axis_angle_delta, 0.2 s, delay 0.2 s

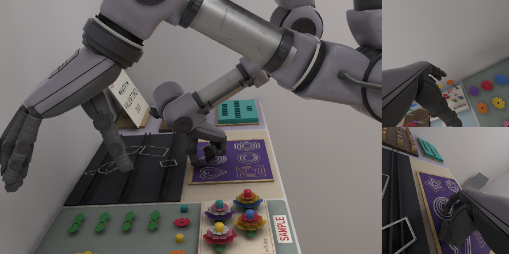R 158 -401 0, 0 -5 -100, -83 -56 3, 4, tips 15 33 108, 22 60 110, 5 44 73, -11 40 65, -27 38 59. L 394 281 283, 0 0 -100, -100 0 0, 96, tips 15 12 123, 26 -105 124, 5 -106 125, -16 -106 122, -40 -102 103. Base. Camera 315 870 500, -9 -95 -30, -99 12 -7

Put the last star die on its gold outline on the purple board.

right position: 0.0 0.0 0.8; rotation: -0.01 0.02 1.00 0.3; gripper: 0.5; thumb: 0.0 0.0 0.0; index: 0.0 -0.1 0.0; middle: 0.0 0.0 0.0; ring: 0.0 0.0 0.1; little: 0.0 0.0 0.0
base: 0.0 0.0 0.0
